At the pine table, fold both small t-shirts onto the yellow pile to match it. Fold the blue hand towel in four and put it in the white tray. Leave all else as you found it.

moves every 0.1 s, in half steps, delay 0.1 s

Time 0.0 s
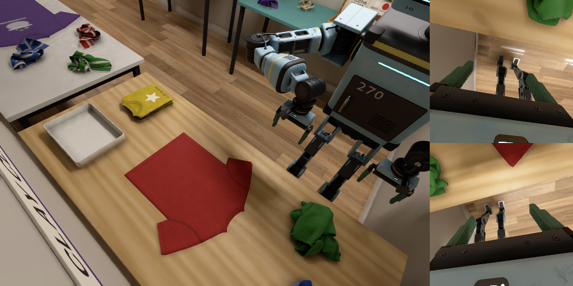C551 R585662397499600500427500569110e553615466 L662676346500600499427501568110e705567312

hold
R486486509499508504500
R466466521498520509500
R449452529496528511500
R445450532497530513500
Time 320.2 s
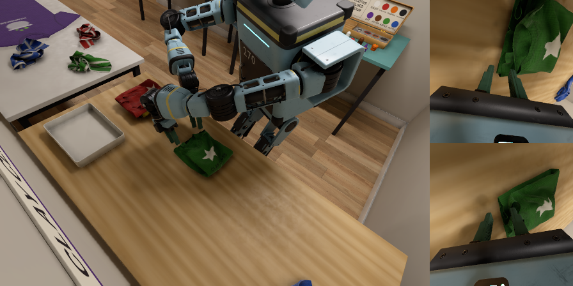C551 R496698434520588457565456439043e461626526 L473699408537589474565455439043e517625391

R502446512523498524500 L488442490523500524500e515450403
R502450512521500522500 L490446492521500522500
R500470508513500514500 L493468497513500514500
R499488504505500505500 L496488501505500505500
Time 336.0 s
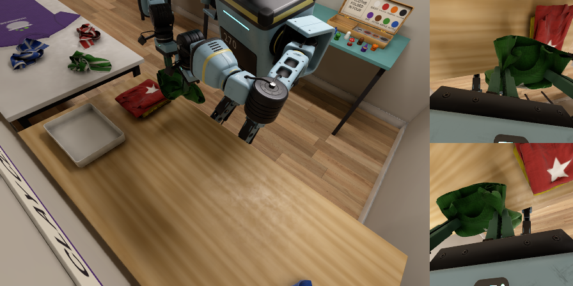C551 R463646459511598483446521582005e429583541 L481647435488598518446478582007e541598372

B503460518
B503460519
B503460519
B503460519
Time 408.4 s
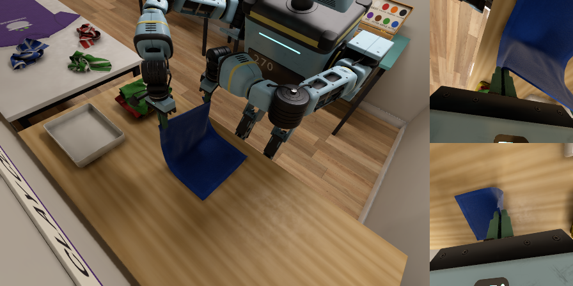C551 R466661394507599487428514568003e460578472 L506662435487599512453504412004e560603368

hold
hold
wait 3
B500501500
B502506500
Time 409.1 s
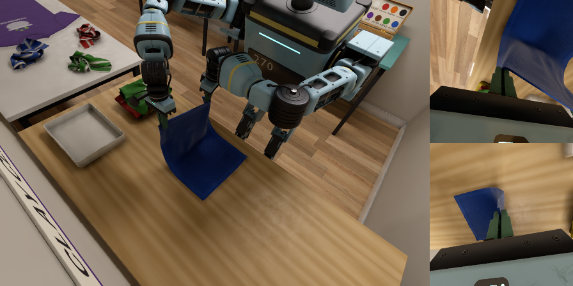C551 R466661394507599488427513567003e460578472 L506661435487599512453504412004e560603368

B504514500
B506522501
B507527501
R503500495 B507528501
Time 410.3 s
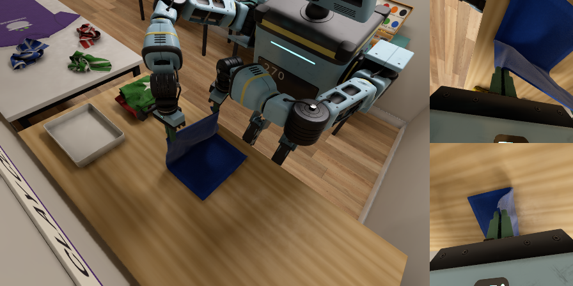C551 R475661380507599488427513567003e469578458 L514661421487599512453504412004e569603354

hold
hold
hold
R500500500
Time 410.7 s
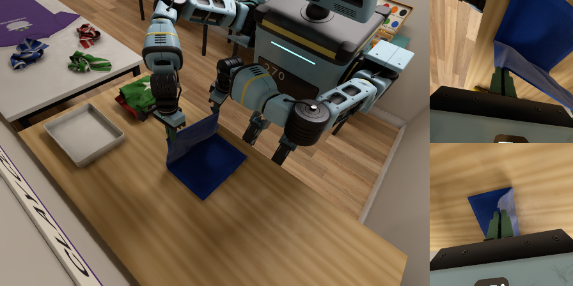C551 R475661380507599488427513567003e469578457 L514661421487599512453504412004e569603354

hold
L500500500
hold
hold
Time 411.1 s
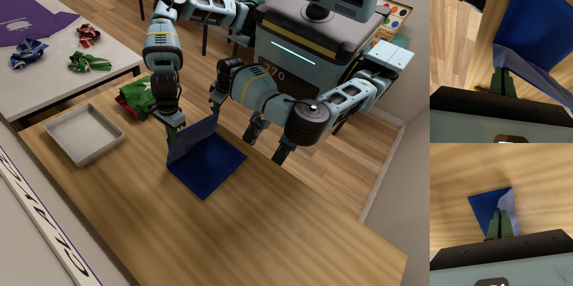C551 R476661379507599488427513567003e469578457 L515661421487599512453504412004e569603354

hold
R513516491504500507500 L515516495505500503500
R525532485507500513500 L529532490508500509500
R534540479509500516500e524512446 L536540487510500510500
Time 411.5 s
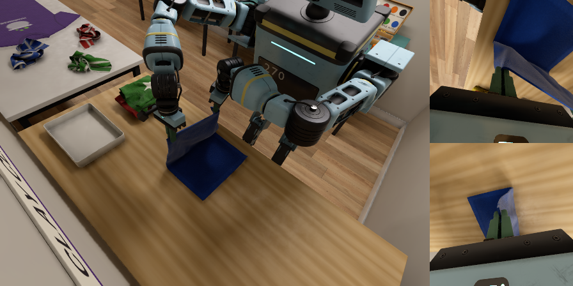C551 R477663379504599489427510567003e471578453 L516664420486598513453505412004e572606350

R532536479509502516500e523520451 L536538487510500510500
R529532480508502511500 L532534485508500509500
R524528477506500507500 L529528482505500505500
R523526475503500505500 L529528480505500503500
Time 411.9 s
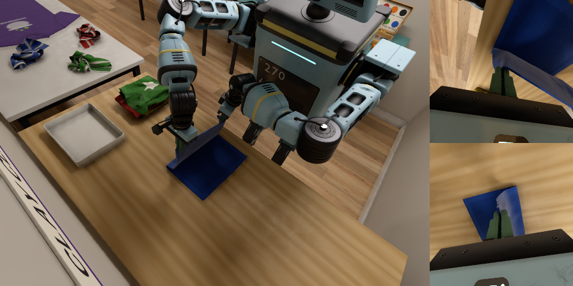C551 R484671374495600496427499568003e476583443 L523671417478596519452507412004e580611343

R523526473503500505500 L529528480505500503500
R523526475503500505500 L530526478505500505500
R523526475503500505500 L531526480505500505500
R523528473503500505500 L529532480505500503500
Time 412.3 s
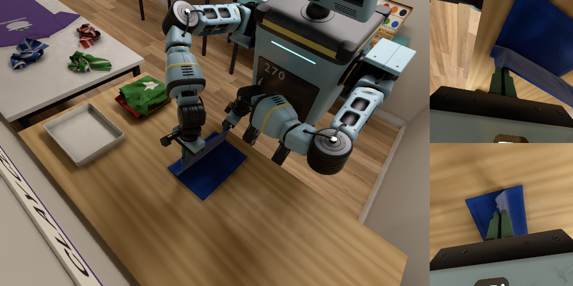C551 R490677369492600499427495568003e481587435 L529677412475594522452508413004e588615337

R523534473506500507500 L526536478507500503500
R523536473506500507500 L528538478507500505500
R523536471503500505500 L528538478507500505500
R523536473503500505500 L528538478505500505500
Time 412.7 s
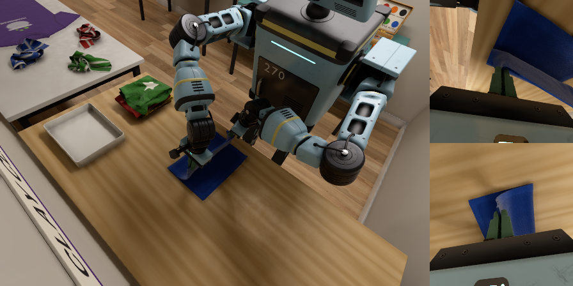C551 R496684363488599502427490568003e488593427 L535684407472592526452510413004e598621332

R521536473503500505500 L526538478505500505500
R518532478503500505500 L523534483505500503500
R514528481 L518530488505500503500
R511526483501500504500e520536486 L514528491505500503500
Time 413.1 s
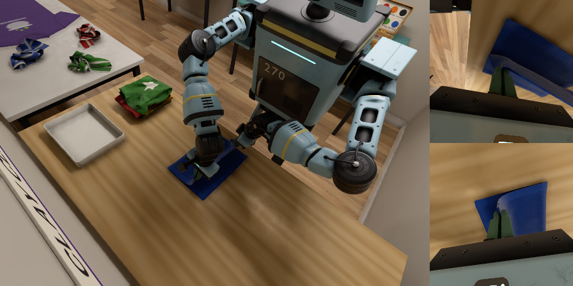C551 R501692359485599505427486567003e496600421 L539692402468590529451510413004e606625329

R509526484 L514528489505500503500
R509526484503500504500 L516528489
R509522484 L514526489504500501500
R504516491 L509518496
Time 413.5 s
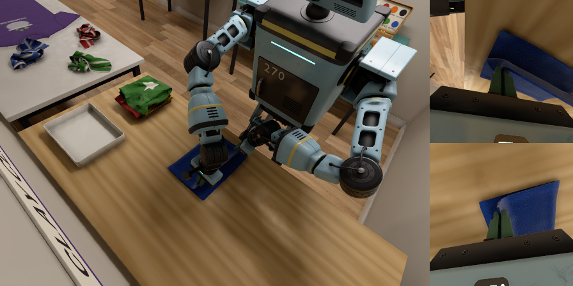C551 R504697355484598507428483567003e501608418 L542697400466589531451511414004e612628328

hold
hold
hold
R499506494503500504500 L506510499502500502500
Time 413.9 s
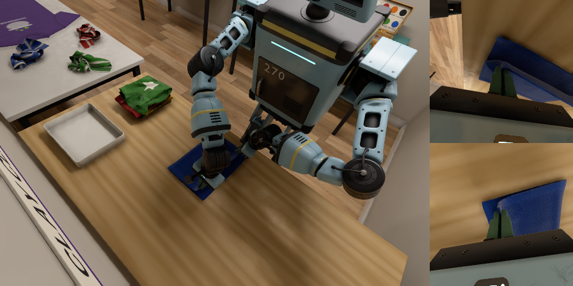C551 R504699355483598507428483567003e501608418 L543699399466588532451512414004e613628328

R505514493e518526490 L509518494
R509518492505502503500e523534493 L511522492502500502500
R507518493505502503500e525532493 L508520490505500503500
R505518493e521526494 L507520493
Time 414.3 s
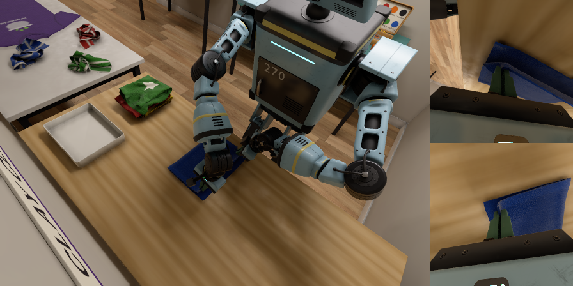C551 R506702354482598510428480567003e506614416 L544702398464587533451512414004e617630328

R503516495e512522500 L505518497
R499514496e509520502 L504516497
R499512496e509518502 L503514495
R498508498 L504510497
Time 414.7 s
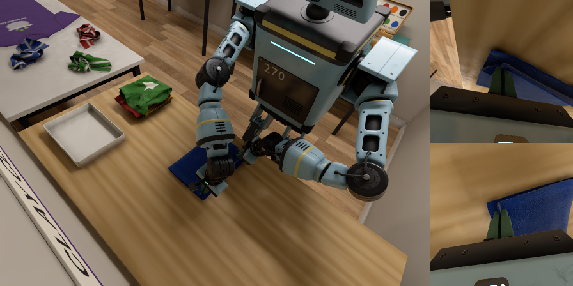C551 R507705353482598510429479567003e508619416 L545706397463586534451513414004e618632328

R498502498
L502502500
hold
R498500500500500500510 L502502500500500500508
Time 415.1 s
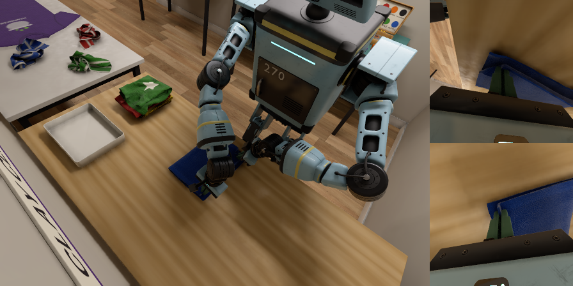C551 R507706353481598510429479567003e509619416 L545706396463586534451513414004e618632328

R500500498500500500507 L503502504
R501500496500500500514 L504500507500500500517
R507500494 L504498507
R507500494500500500515 L506498509500500498508
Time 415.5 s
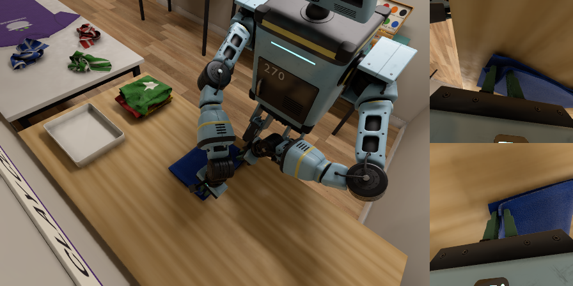C551 R508706352482598510429480567020e510620415 L546706398463586534451513414022e619633328

R507500493 L506500509
R505500495500500500507 L506500507500500500508
R505500495 L507500507
R505498495 L507498507
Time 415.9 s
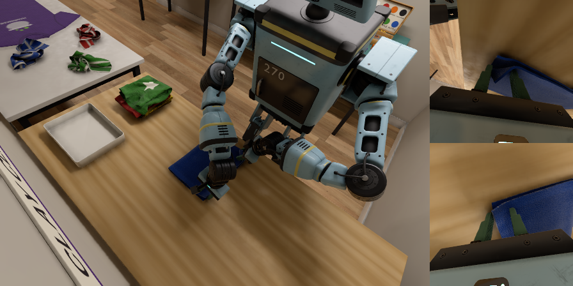C551 R509706350482598510429480567034e512621415 L548706400463586534451513414038e619633329

R509498492497500496500 L513498505
R509496492495500495500 L519498502
R509496492494500493500 L521498504
R509496492494500493500 L519498504
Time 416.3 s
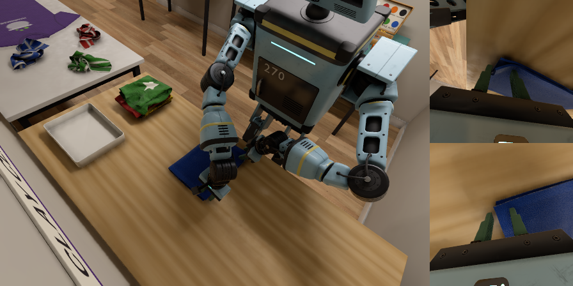C551 R511706349485599507428484567034e511620415 L551706400463587534451513414038e621634328

R508496490493500493500 L521498504
R509494492493500493500 L521496502
R506482499494508493500 L516484499496492493500
R505468505496514493500 L511472496495484485500
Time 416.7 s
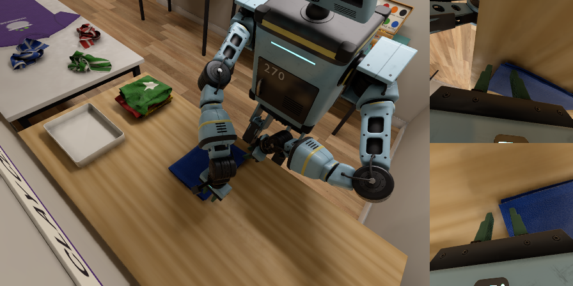C551 R513703348490600503430491571034e508618416 L555703401465588531455513412038e624634328

R504460509496518493500 L507466496494480481500
R502460512498518492500 L509466496494478481500
R502462510498518492500 L509466496494478481500
R504462509496518493500 L509466496496478480500
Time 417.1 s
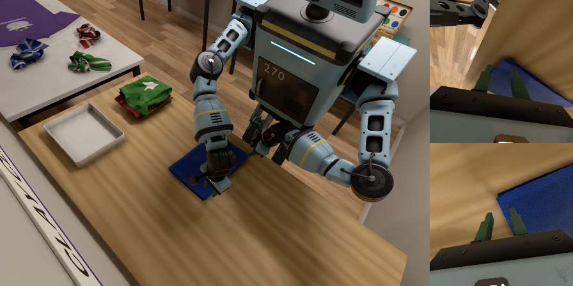C551 R513695350495600502438496578034e500612419 L557697400472593524470515406038e620631327

R504460509496518493500 L509466496496478480500
R502462510498516492500 L510468498494482481500
R501478506499510496500 L506480499496488489500
R500494502
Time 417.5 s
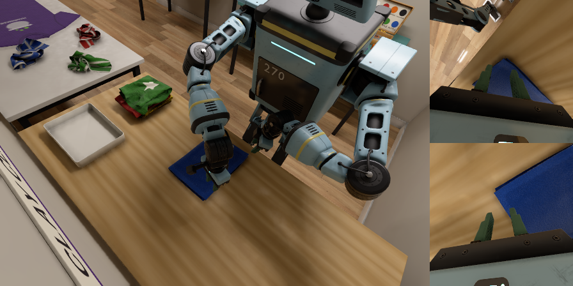C551 R514688352500600500447500585034e495607421 L559690399481597517485515402038e614628328

L502500500
hold
R499500504 L500500500500498498500
R492500520500508500500 L498500500501486496500
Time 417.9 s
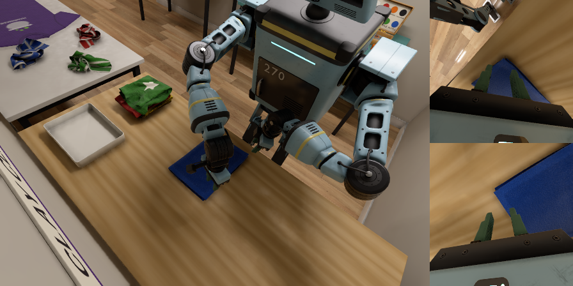C551 R514688352500600500447500585034e495607422 L559690399481597517485515402038e614628328

R486500540498516500500 L496498499501474496500
R483498548498518500500 L498500498501466496500
R484498550498518500500 L498500500501466494500
R485498548498518500500 L498498500503466493500
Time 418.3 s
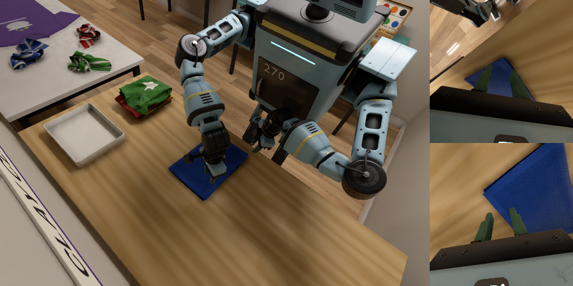C551 R511688361499600498458501591034e486604428 L558690399481597514508516402038e613630329

R483500548500518500500 L498498498503466493500
R483500548500518500500e470480533 L498500500501466494500
R483498548498518500500 L498500500501466494500
R483498548498520500500 L498500500501464496500
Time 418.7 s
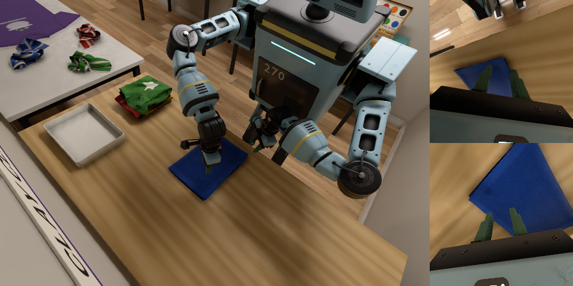C551 R507687371499600497471502596034e479600436 L558690399482598511533516407038e612633330

R484500550500520500500 L498500498501464496500
R483498548500518502500 L498498498501466494500
R483500548498518502500 L498498498501466494500
R483500548498518500500 L498498500503466493500
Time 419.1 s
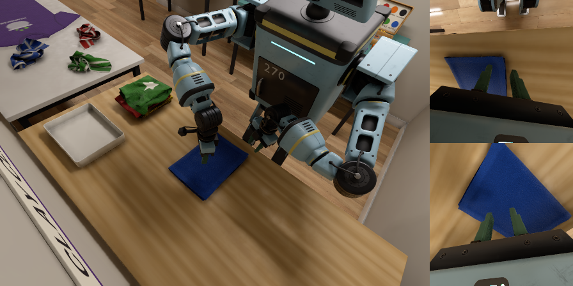C551 R504687382497600496485503599034e473597444 L558690399484598507557515419038e611636332

R483498548498518500500 L498500500503466493500
R483498548500518500500 L500500500501466494500
R484500550500520500500 L498498500501466494500
R483500548498520500500 L498498500501466494500
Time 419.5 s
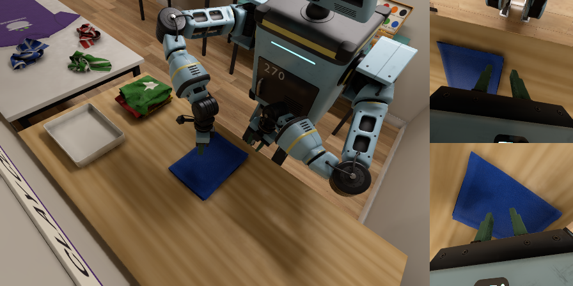C551 R500687392497600496499504600034e468596453 L557689399487599505577513437038e610638334

R481498549498518500500e484488540 L498500500501466494500
R481498549500518502500 L498500500501466496500
R487500548498518502500 L498500500501466496500
R502506538498518500500 L496504503502466498500
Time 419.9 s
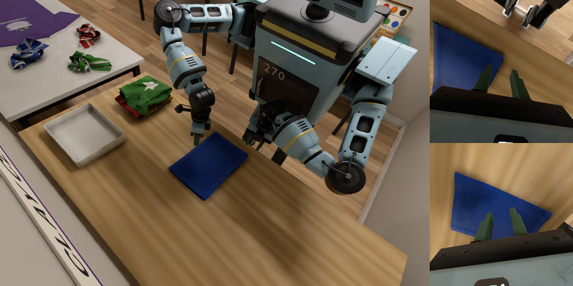C551 R497687403495600495513506599034e465594463 L557689399489599503591511459038e609641336

R516510529498518498500 L495508503500466500500
R526512525498518500500 L492510502500464500500
R527514523498518500500 L492512502500464500500
R525514523496518501500 L493512504500464502500
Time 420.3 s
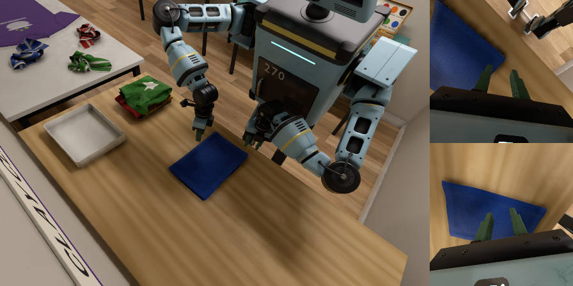C551 R501689408494600493526508596034e464596465 L555691399489599500598511484038e609645339

R526514525496518501500 L493512504500464502500
R526512527498518500500 L492510502498464502500
R526512525498518500500 L493510504498464502500
R525512523496518501500 L493510504500464502500
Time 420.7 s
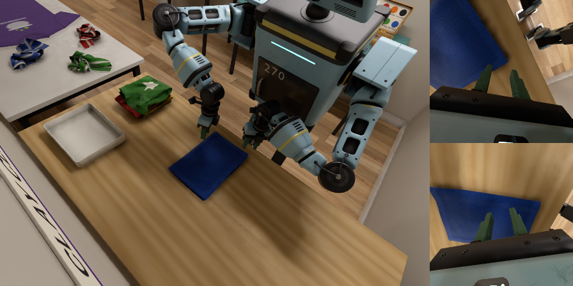C551 R507692414493599492539510592034e463600466 L554694400487599497599513511038e609650343

R526514525496518501500 L493512504500464502500
R526514525498518498500e500518500 L492512502500464502500
R526514525498518498500e502518498 L492510502500464500500
R525512523496516501500 L495510503500464500500
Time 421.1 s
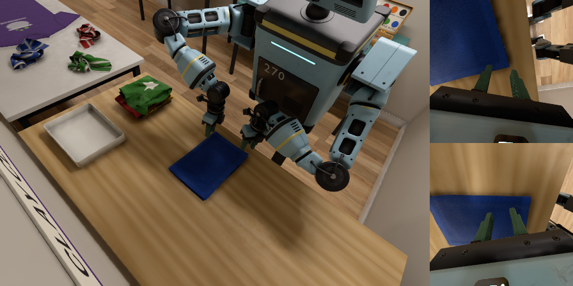C551 R512695419492599490551512585034e463604467 L552696401488599494592513537038e609655346

R526512525496516501500 L493510504498464502500
R526514525498518500500 L493512504500464502500
R526514525498518500500 L492512502500464502500
R527512523496518501500 L495512503500464502500
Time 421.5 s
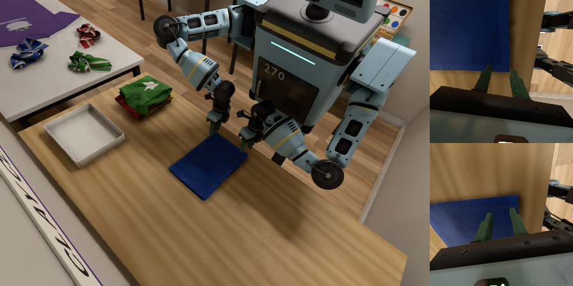C551 R518698425490599489561515578034e464611467 L551698401489599491578515561038e609659351

R525512523496518501500 L495510503498468502500
R515508515 L496506501498480500500
L498502500
hold
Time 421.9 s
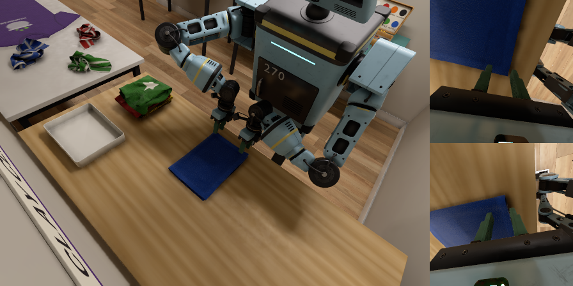C551 R521699428489599488567516572034e465615467 L550700402489599488567516572038e608661354

hold
R500512502502500498500 L502512500502500500500
R502524502 L502524502504500497500
R502530502e505514493 L502530502
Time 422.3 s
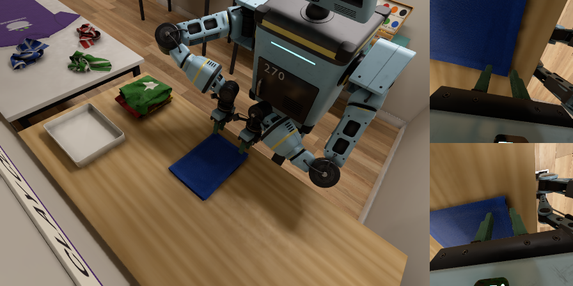C551 R521702428490599489567515572034e465617467 L550702402490599489568514572038e610662354

R502526502502500500500e507512493 L502526502502500498500
R502516500e504508497 L502516500
R502506500e502502500 L500506500
hold
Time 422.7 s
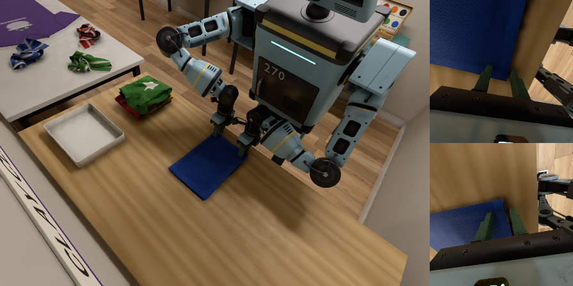C551 R522706428490599490567514572034e466618466 L550706402491599490568513572038e611662355

hold
R500506500 L500506500
R500512500 L500512500
R500514500 L500514500
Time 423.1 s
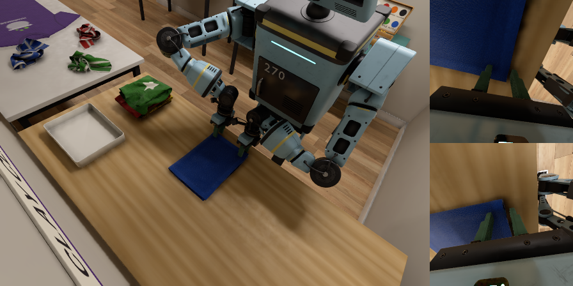C551 R522707428490599490567514572034e466619466 L550707402491599490568513572038e611662355

R500512500 L500512500
R500508500 L500508500
hold
hold
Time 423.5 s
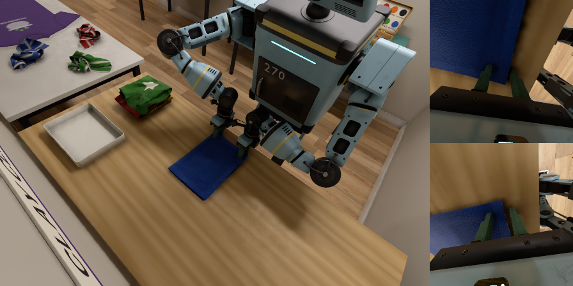C551 R522709428490599490567514572034e466620466 L550709402491599490568513572038e611663355

R500502500 L500502500
R500504500 L500504500
hold
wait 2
R498504498500500500497 L500504498500500502496
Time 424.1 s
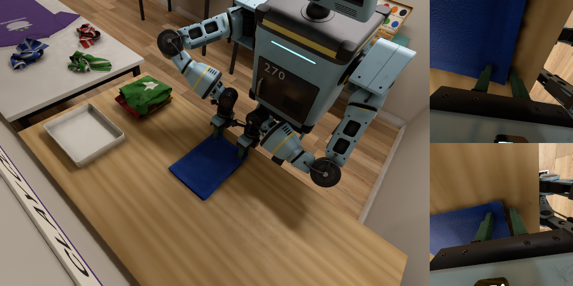C551 R522709428490599490567515572034e466620466 L550709402491599490568513572038e612663355

R497504496498500500493 L497504496498500502492
R498504498498500502500
R498504498496500503497 L497502496498500500493
R497504496496500503500 L497502496496500503500
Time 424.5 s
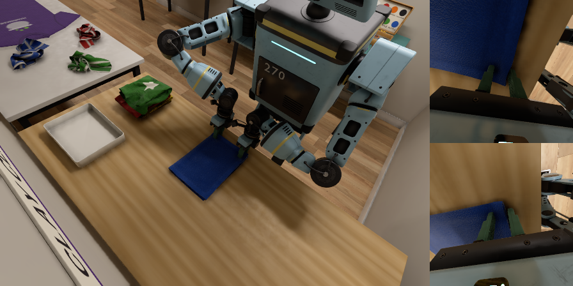C551 R521709427488599488567517572025e467621466 L550709401490599489567515572024e612663355

R497502496496500503493 L497504496496500503497
R497504496496500503500 L497504496496500503500
R495504497496500503497 L497504495495500505494
R495502497495500505500 L497502495493500506500
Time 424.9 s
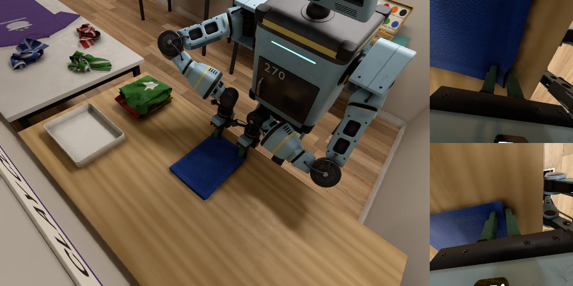C551 R521709427486598485567520572018e467622466 L549709401486598486567520572017e612663355

R495504497495500505493 L497504495493500506495
R497504496493500506500 L497504495493500506500
R495504495493500507494 L497504495493500506494
R495504495493500507494 L496504493491500508494
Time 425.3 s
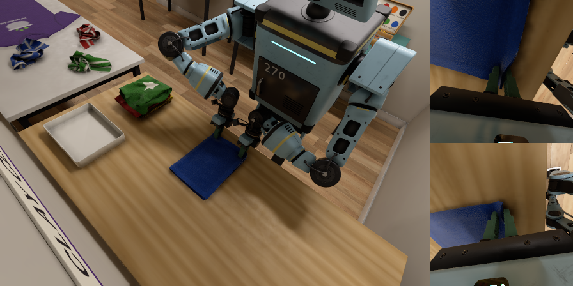C551 R521708426482596480566527571008e467623466 L549709400482596481566526570007e612663355

R493506495493500507500 L497506495493500506500
L499506494496500503500
hold
hold
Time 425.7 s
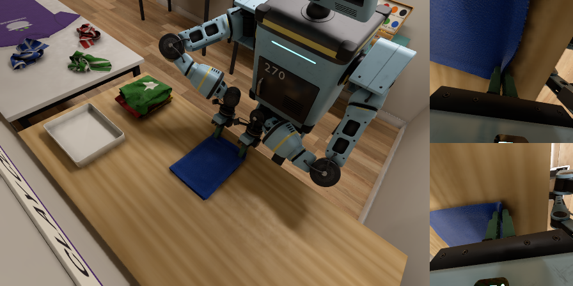C551 R520708426479595477565531570007e468624466 L548709400479595478565530569006e612663355

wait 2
R495494497 L499494494
R493482495e495484495 L496480493
R493476495e493478495 L496474493498500500490
R495472495 L497470495
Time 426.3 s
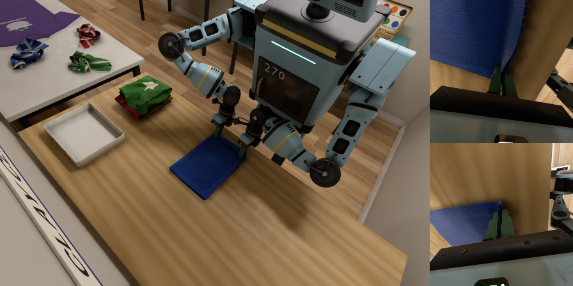C551 R519706425479595477565531570005e467622466 L548707399479595478565530569006e611662354

R492464491502500500500 L492464491502500498500
R487462488504500497500 L489462488503500495500
R485460485505500495500 L487460484503500495500
R487460484505500495500 L487460484504500497500
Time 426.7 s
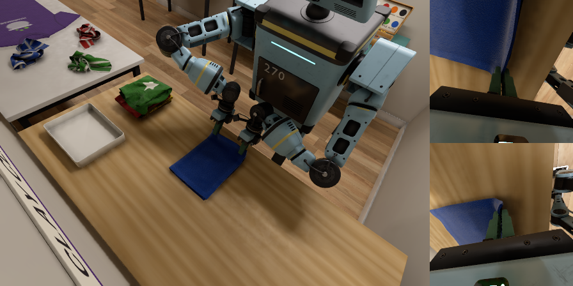C551 R517697423481596479565528570005e465615467 L546698397481596479566528570005e608660353

R487460486505500497500 L487460486505500497500e480472480
R487462484505500497500 L487462484505500495500e472460473
R481466479505500495500 L481466479505500495500e471452469
R477470476505502493500 L479470476507500493500e475452468
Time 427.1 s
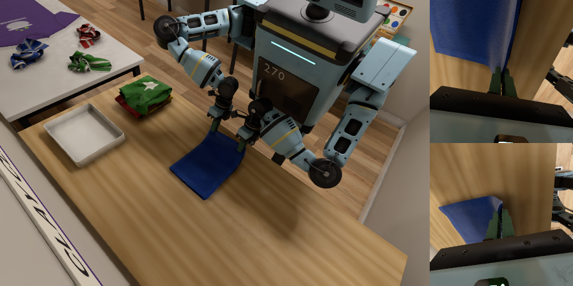C551 R515690420484597482566524571005e463607468 L543690394483597483566524571005e603652347

R476474474507502493500 L478472474507500493500e480450469
R476474474507500494500 L478474474507500493500e482450471
R476474474507500494500 L478474474507500494500e482448473
R476476474507500494500 L478476474507500494500e485450475
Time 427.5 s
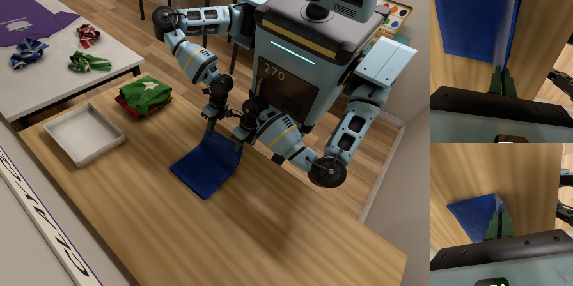C551 R509684415488598487567518572005e463600469 L538684388488598487567517572005e599641341

R476482472509500492500 L476480472509500492500e489464484
R474488473509500492500 L474488471510500490500e493480493
R474492471509500492500 L474492471511500492500e493488497
R474494471509500492500 L476492472509500492500
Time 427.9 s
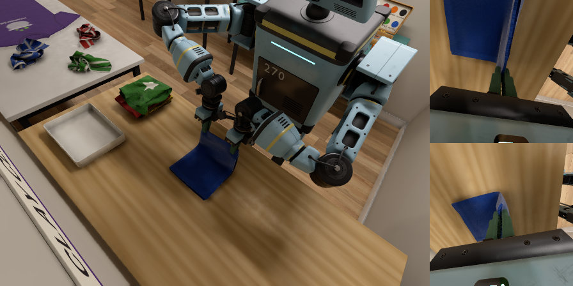C551 R504680409494600493568509573005e463597468 L533681382494600494568509573005e597636339

R474494471511500492500 L476492470509500492500
R476492474509500492500e505492485 L476492472509500492500
R487496484505500495500 L484496483
R495500495 L495500495502500498500
